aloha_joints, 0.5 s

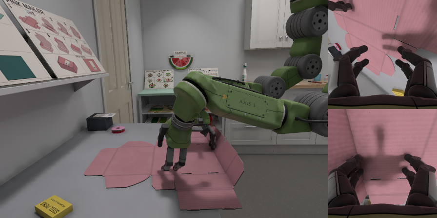R joints -16 1 50 52 46 -128 57, 530 -69 883, 1 0 -100, 100 8 1, 100, tips 18 -58 147, 18 58 147, -18 58 147, -18 -58 147. L joints 7 13 30 65 66 -112 -38, 635 139 939, 30 -46 -83, -20 82 -53, 67, tips 18 42 147, 18 -41 147, -18 -42 146, -18 42 147. Torso joints 762. Base. Camera 587 725 1215, 9 -97 -22, -100 -8 -4
[0.120, 0.232, 0.523, 1.142, 1.160, -1.962, -0.661, 0.53, 0.018, 0.042, 0.147, 0.018, -0.041, 0.147, -0.018, -0.042, 0.146, -0.018, 0.042, 0.147, -0.278, 0.020, 0.871, 0.905, 0.797, -2.233, 0.995, 0.79, 0.018, -0.058, 0.147, 0.018, 0.058, 0.147, -0.018, 0.058, 0.147, -0.018, -0.058, 0.147, 0.762, 0.000, 0.000, 0.000]

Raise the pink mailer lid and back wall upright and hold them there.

[0.331, 0.342, 0.320, 1.003, 1.467, -1.502, -1.000, 0.53, 0.018, 0.042, 0.147, 0.018, -0.042, 0.147, -0.018, -0.042, 0.146, -0.018, 0.042, 0.147, -0.297, -0.098, 0.851, 1.088, 0.654, -2.061, 0.903, 0.79, 0.018, -0.057, 0.146, 0.018, 0.058, 0.147, -0.018, 0.058, 0.147, -0.018, -0.058, 0.147, 0.762, 0.000, 0.000, 0.000]
